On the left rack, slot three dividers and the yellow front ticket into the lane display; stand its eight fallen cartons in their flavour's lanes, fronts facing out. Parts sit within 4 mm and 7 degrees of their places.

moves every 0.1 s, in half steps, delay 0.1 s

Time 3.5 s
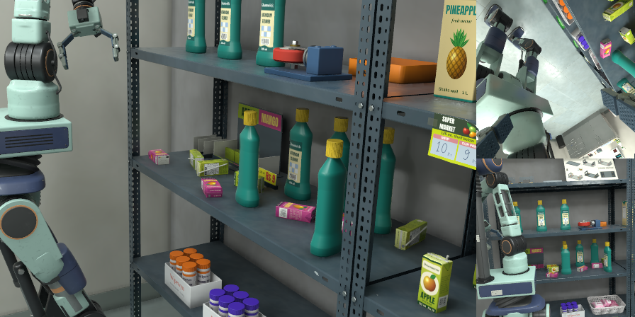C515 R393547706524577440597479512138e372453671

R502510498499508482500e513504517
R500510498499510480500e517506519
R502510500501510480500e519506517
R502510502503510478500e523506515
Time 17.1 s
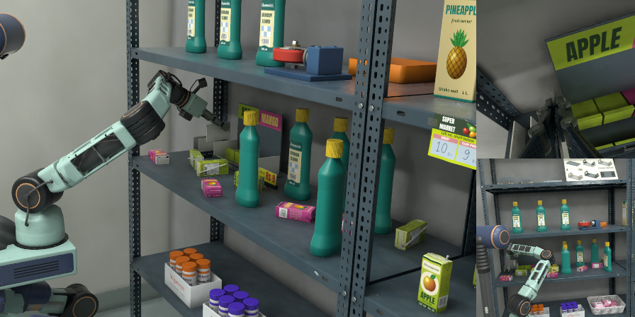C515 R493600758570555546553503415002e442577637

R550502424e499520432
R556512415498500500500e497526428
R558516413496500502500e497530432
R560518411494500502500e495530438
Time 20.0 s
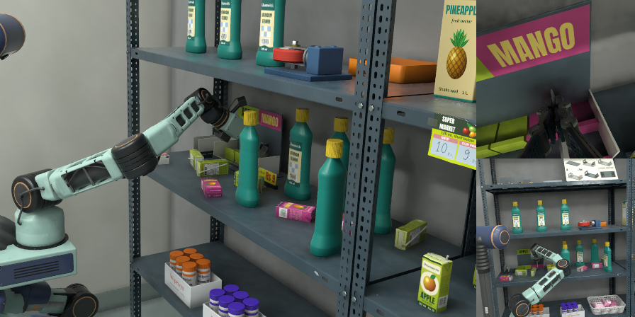C515 R523611721569558544554499416002e442592611

R500512500
R500510500e504512496
R498510500
R500512500
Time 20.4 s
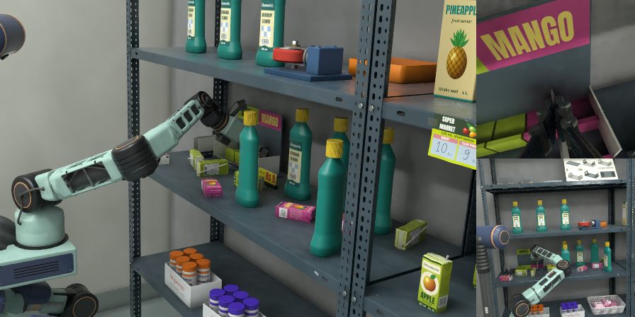C515 R523614721569558544554499416002e443594611

R500512500
R500512500
R500510500
R500512500
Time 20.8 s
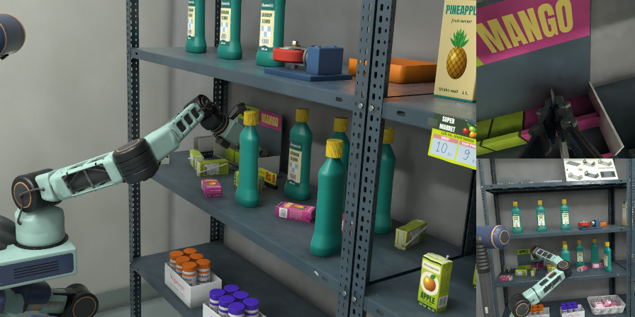C515 R523616721569558544554499416002e443595610

R500510500
hold
R500506500
hold
R500500500
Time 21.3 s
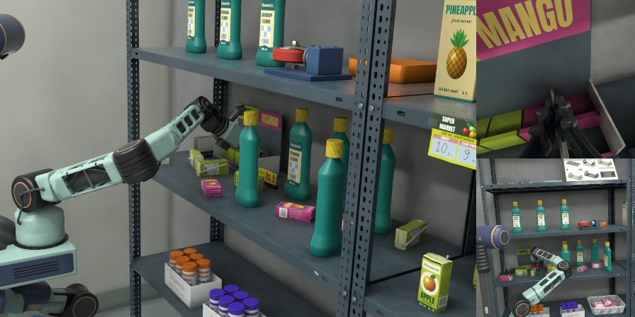C515 R523617721569558544554499416002e443595610

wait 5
R500500500500500500510
R500500500502500500508
hold
hold
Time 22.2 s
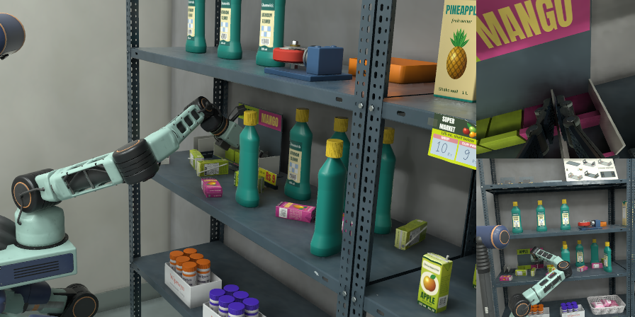C515 R523617721569558544554500416014e443595610

hold
R494488496
R488472491
R484460491
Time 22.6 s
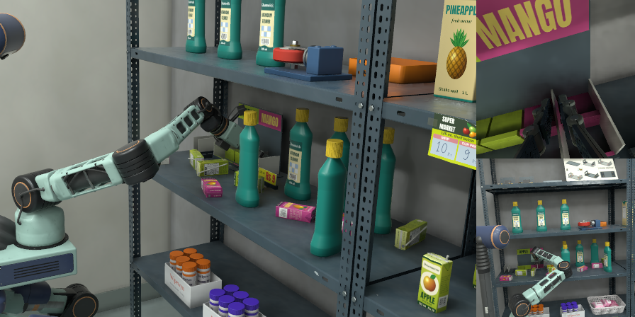C515 R522615721569558545554500416014e442594609

R484456495498500498500
R477456511498498498500
R471462529e499480518
R458470552500496500500e506480532
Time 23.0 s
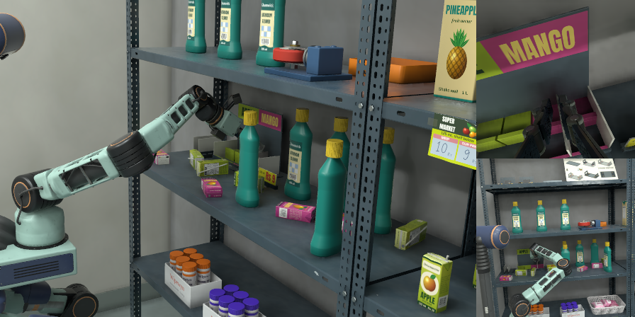C515 R518606722569557544555499416014e440589611

R447482572500494500500e508476542
R440492585500494500500e508474550
R438498591502494500500e509478557
R436502593502494500500e509478562
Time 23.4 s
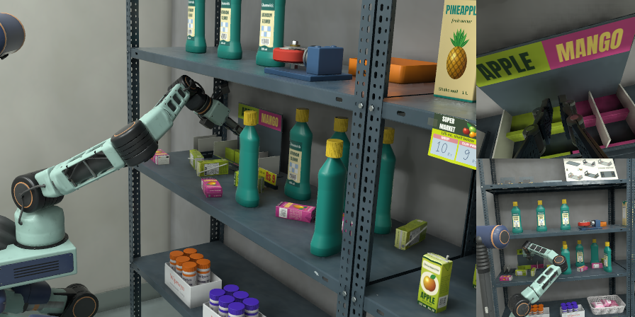C515 R506603737567557547558499419014e442583622

R436504591500494500500e509480564
R438506591500494500500e509484568
R438510591502494500500e507488570
R444514581502494500500e505492564
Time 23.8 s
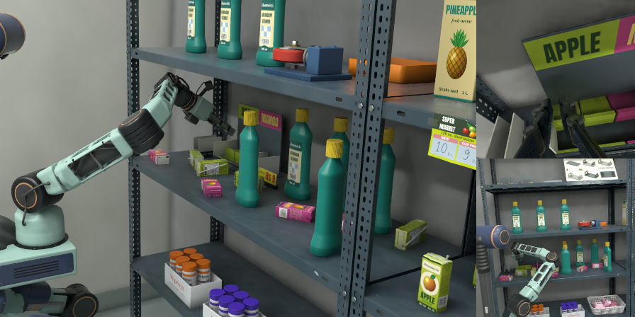C515 R492604757565557550561499421014e444579637

R453516570500494500500e503494556
R466516550e502498542
R476514533500496502500
R487508517
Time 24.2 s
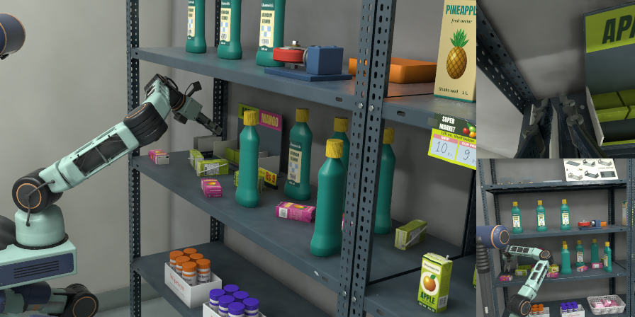C515 R482607771563557552564500423014e444579647

hold
hold
R500500500
hold
R502506502500506500500
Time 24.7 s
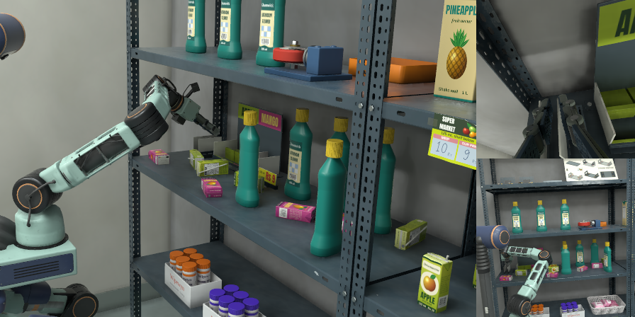C515 R482608772563557553565500424014e444579647

R506514504500512500500
R508520506500514500500
R510522504500516500500
R506522504500512498500
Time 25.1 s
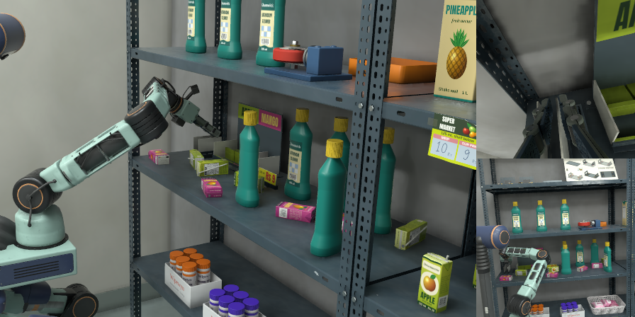C515 R483611773567557547558500418014e443578653

R504524502
R502524500498502500500
R502522502
R500514502
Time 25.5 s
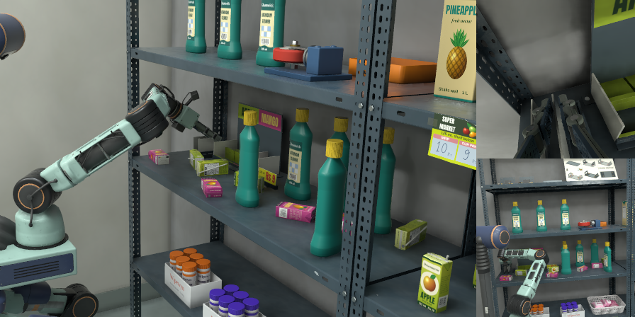C515 R484616773569557544554499416014e444578655

hold
hold
R500500500500500500486
hold
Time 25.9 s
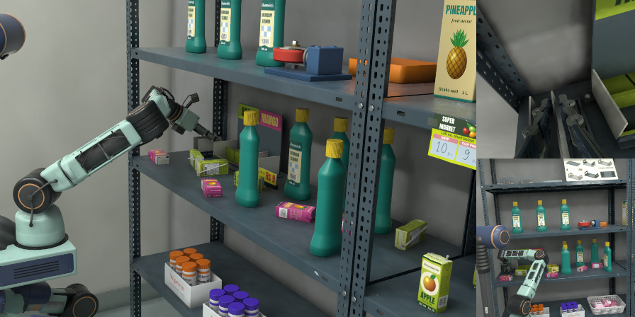C515 R484617773569557544554499416012e444579655

hold
hold
hold
hold
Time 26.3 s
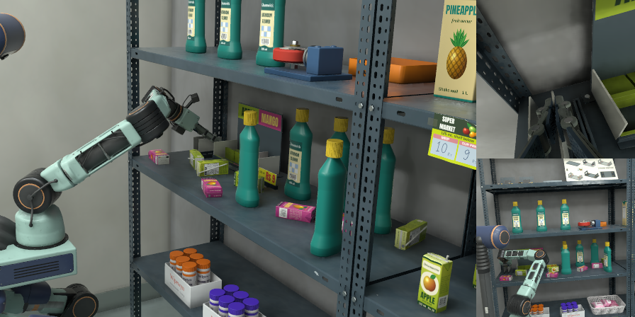C515 R484617773569557544554499416002e444579655

hold
hold
R498488500
R498476500e500498498
R500464496
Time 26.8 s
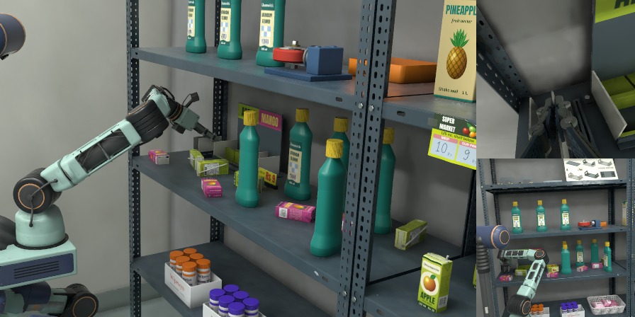C515 R484614773569557544554499416002e444578655

R504460492502500500500
R515450473504502498500
R526446453506502496500
R535444438506500494500e495496436
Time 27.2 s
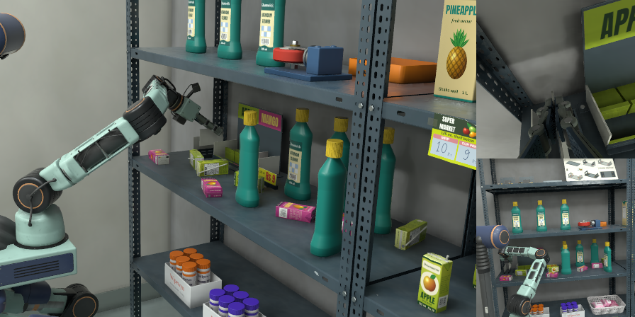C515 R487604768570555545554500416002e442575648

R541450428504502494500e495504430
R548472424e497508430
R552494422e499516430
R558514419498500502500e501524432
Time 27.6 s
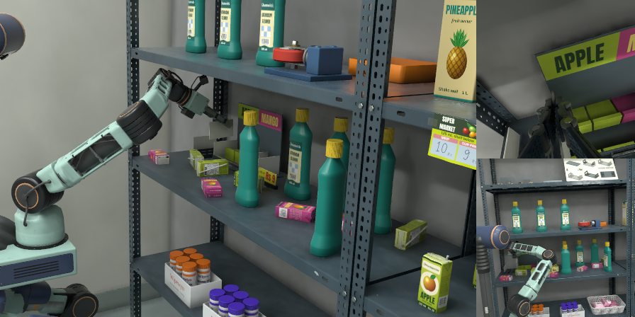C515 R497598752572553546553501415002e441577633

R562522419496500504500e501528436
R560524427496500506500e502528448
R551522440496500504500e502524462
R538514460496502502500e501516478
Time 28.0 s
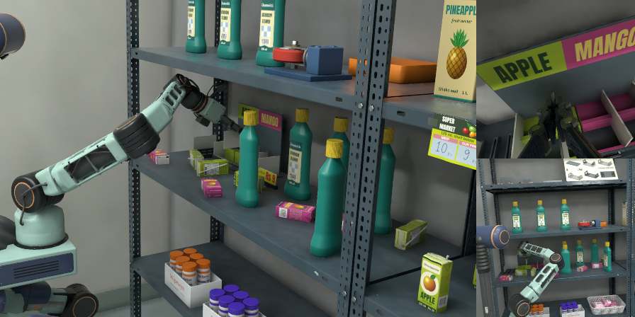C515 R509603736570556545554500416002e442583621

R525510475
R513510489
R504508496
hold
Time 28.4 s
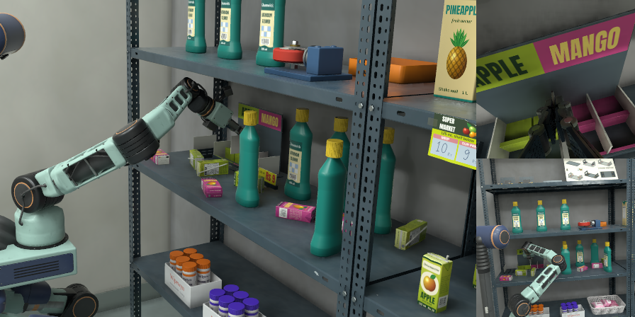C515 R513605733570557543553499415002e442585619

hold
R498500500500498502500
hold
R500500500500500500500
